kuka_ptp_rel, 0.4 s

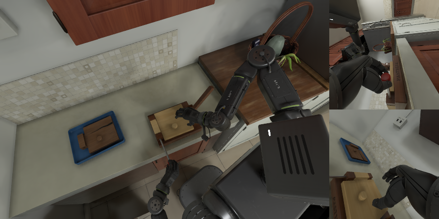R joints 104 29 -116 142 21 -79 107, 413 -4 143, 36 14 -92, 85 37 38, 57, tips 13 4 104, 18 74 105, 4 74 105, -11 74 102, -23 76 92. L joints -44 32 9 130 113 -46 -141, 303 160 13, 77 -42 -48, 22 88 -41, 17, tips 14 -24 104, 19 -54 105, 3 -55 105, -10 -48 102, -23 -50 92. Torso joints 757. Base. Camera 162 234 862, 43 -25 -87, -59 -80 -7

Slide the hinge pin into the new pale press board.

R: PTP_REL {A1 0.00, A2 -0.02, A3 0.01, A4 0.06, A5 0.00, A6 -0.08, A7 0.03}
L: PTP_REL {A1 2.00, A2 0.47, A3 -1.02, A4 -0.56, A5 -0.79, A6 0.56, A7 1.43}
L: GRIP(1.9)
L: SET_thumb({thumb_x -0.5, thumb_y 1.1, thumb_z 0.8})
